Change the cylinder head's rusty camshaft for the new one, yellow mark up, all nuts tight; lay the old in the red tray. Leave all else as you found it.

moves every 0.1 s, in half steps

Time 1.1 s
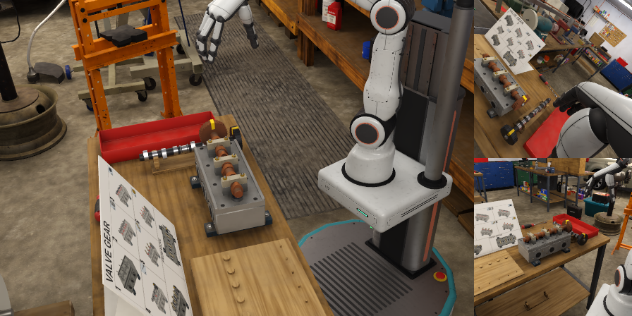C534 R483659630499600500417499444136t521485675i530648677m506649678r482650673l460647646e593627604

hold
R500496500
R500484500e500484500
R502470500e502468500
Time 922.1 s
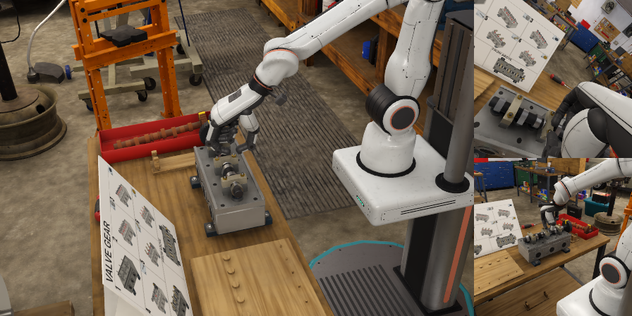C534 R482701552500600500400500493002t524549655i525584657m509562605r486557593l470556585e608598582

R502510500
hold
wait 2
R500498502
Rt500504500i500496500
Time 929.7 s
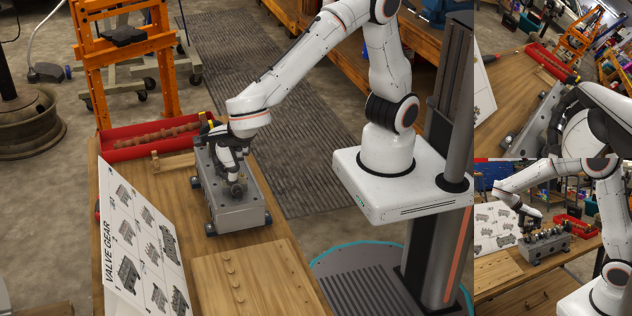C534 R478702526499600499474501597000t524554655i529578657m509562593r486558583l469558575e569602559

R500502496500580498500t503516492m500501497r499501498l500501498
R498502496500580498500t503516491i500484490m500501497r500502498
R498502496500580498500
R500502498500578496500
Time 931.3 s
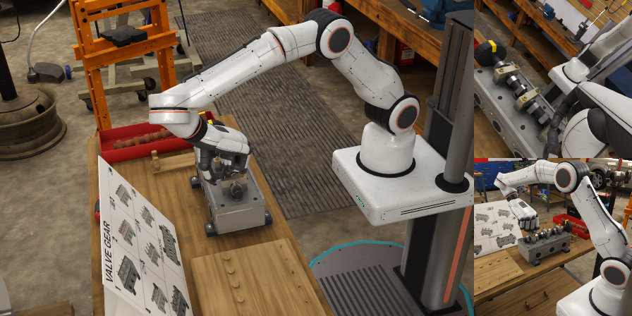C534 R477702525500600499584500553000t524554655i526580658m509564589r485561579l468560572e541619551

R502476502500498500500t500496500i500503500
R504458512500486500500t500494500i499506500m500499502r500499502l500499502
R504448522500470500500t501490500i499510499m500499508r501496505l500500504
R504454542500440500500t500487500i498513499m500499508r500497509l501498505
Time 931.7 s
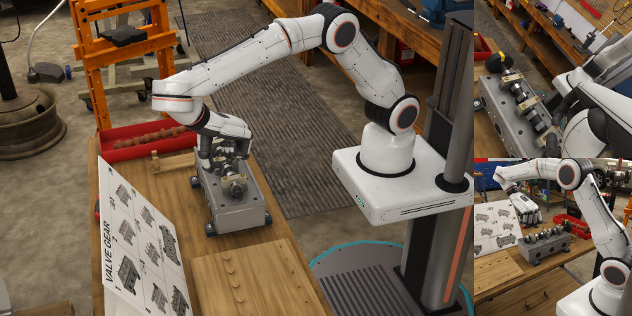C534 R478693528500600498574501567008t524545655i525588657m509562594r486558583l468559575e545616552

R502464560500414500500t500490500m500500509r500499506l502497508
R504470566502404500500m500500508r500500504l501498505
R502472566502406502500t500499500m500499507r500500503l500500504
R502472564502408502500r500500503l500500502
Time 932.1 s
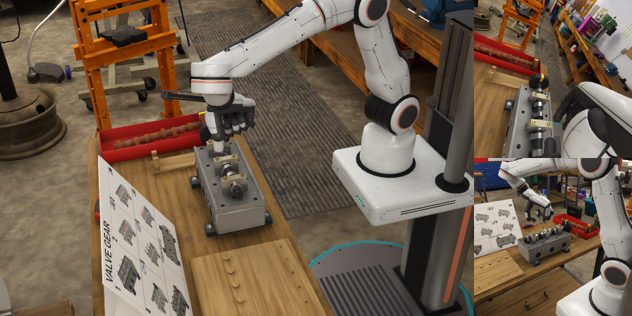C534 R478687542501600498512502599020t524538655i524596657m509562604r486557589l469557581e563604561

R502472562502412502500m500500502r500500503l500500502
R502474558504416502500r500500503
R502474558502418502500r500500503l501499501
R502476556500420502500l501499501
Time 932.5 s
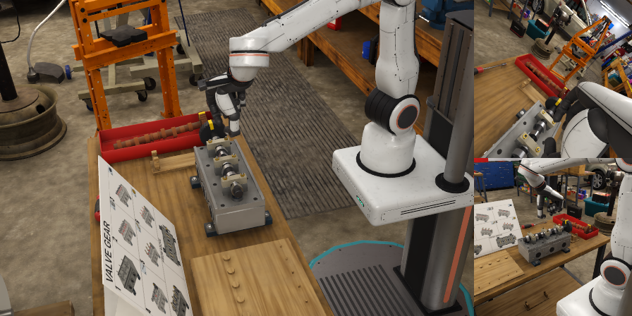C534 R478682555502600499450502587019t524538655i524596657m509562605r486557593l469556583e585597575

R502476554500422504500l501499501
R502476552500422504500
R500478550500428504500
R500480546500436504500
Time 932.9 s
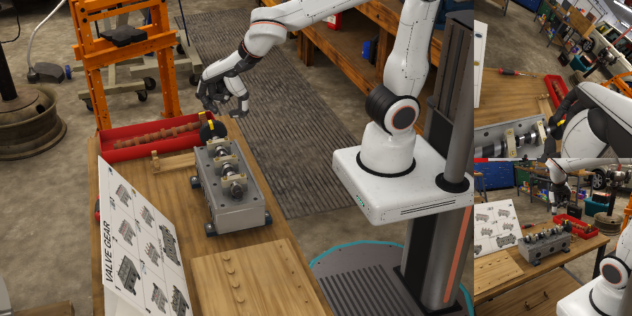C534 R478677566502600500411502546019t524538655i524596657m509562605r486557594l470556584e605598583

R500482538500444504500
R500488526500464504500
hold
R500498502500498502500
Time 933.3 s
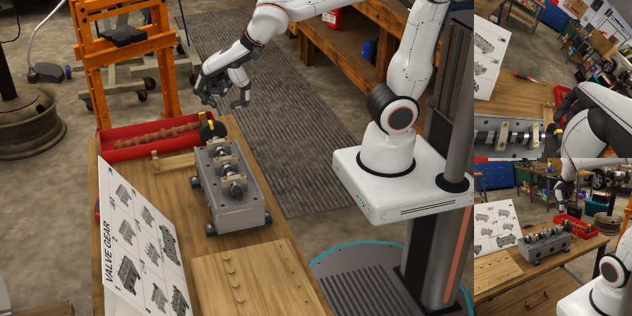C534 R477675570500600500403500525019t524538655i524596657m509562605r486557594l470556584e612599582

hold
R500500502
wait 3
R500500502
hold
hold
R500514468500472500500t500501500i500498500
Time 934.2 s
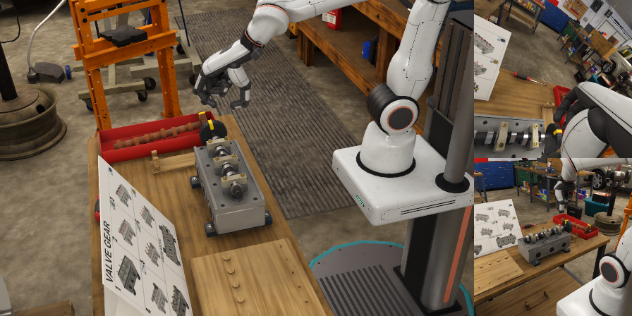C534 R477675570500600500403500525019t524538655i524596657m509562605r486557594l470556584e612599582

R498528436500446500500t501506500i501493500
R498534426500438500500t501512500i502488500
R498532428498438500500t501503499i501496498m500500499r500500499
R498530428496438500500t500499500i500498500m500500501r500500501
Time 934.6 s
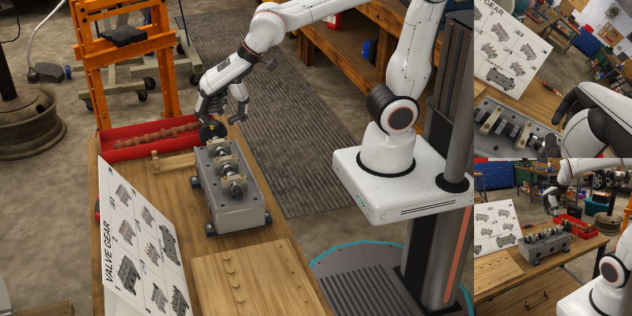C534 R477682555501600502402501482006t525546655i525587657m509562605r486557594l470556584e608598581

R498530428496438500500t500501500i500497500m500500501r500500501
R500532428494438500500t500498500i500497500m500500501r500500501
R500532424494436500500t501507497i502490496m500500496r500500496l500500497
R498534424494434500500t500503500i500498500m500501500r500500499l500500501
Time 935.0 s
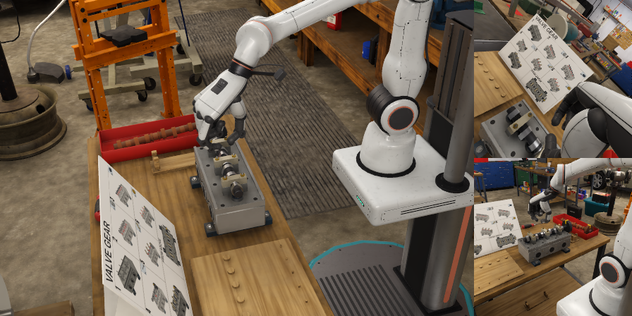C534 R477689539500600502421502438006t525545654i526584656m509562605r486557594l470556584e597597579

R498540424494436500500t500504499i500497499m500500499l501500500
R500544438496450500500t500508498i501494498m500500498r500501498l501501498
R500542466496472500500t499501501i499501501m500500501r500500501l500500501
R502534488496488500500t500502500i500498500m499500500r500500499l500500499
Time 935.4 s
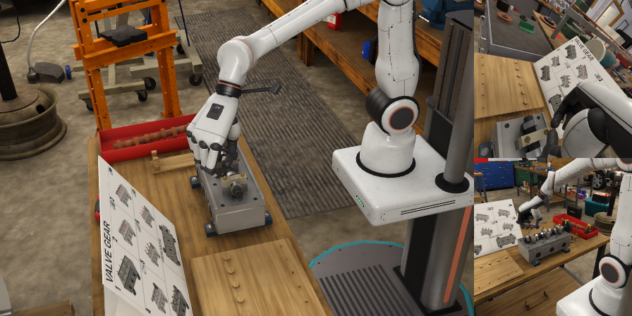C534 R476698527500600502449502414000t525553652i527579654m509562602r486557591l470556582e583597577

R502526498t500497502i499505502m500500503r500500503l500499502
R502516500t500498501r500500501
hold
hold
